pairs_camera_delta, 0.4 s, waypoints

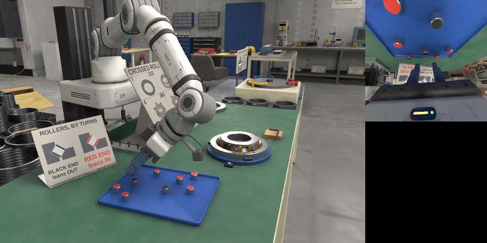R -122 109 713, -69 64 34, -16 32 -93, 32. Base. Camera 389, -1 -95 -31

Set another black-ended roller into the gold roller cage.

position x=-1 y=+35 z=+11 rotation rx=-0.5 ry=-0.1 rz=+0.2
